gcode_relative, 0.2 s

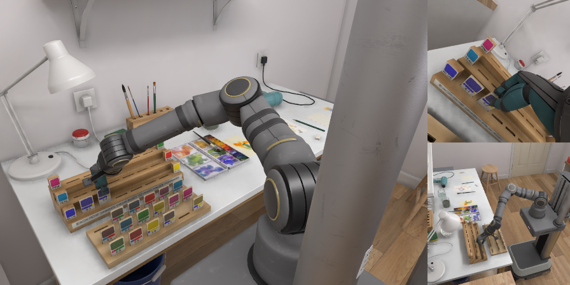R 594 127 78, 6 -1 -100, 100 -1 6, 0, tips 12 32 104, 18 44 106, 3 44 105. Base. Camera -129 366 634, 64 -59 -49, -67 -75 2

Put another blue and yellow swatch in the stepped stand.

G91 G1 X-0.1 Y-0.7 Z-2.5
